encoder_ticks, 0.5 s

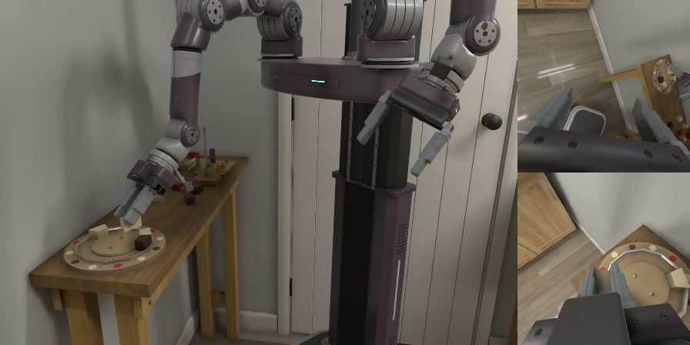R joints -17 71 22 78 3 -38 -1, 591 -37 110, 72 18 -67, 24 -97 0, 24. L joints 69 11 45 118 81 36 50, 271 375 283, 55 -21 -81, 20 -91 37, 94. Torso joints 940. Base. Camera 845 807 463, -55 -78 -30, -81 58 -1
1858,2854,2299,2930,2086,1612,2038,24,2837,2173,2558,3387,2973,2462,2612,94,940,0,0,2048

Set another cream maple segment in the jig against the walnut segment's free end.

1863,2942,2291,2854,2074,1606,2037,1,2837,2174,2557,3387,2972,2462,2614,94,940,0,0,2048
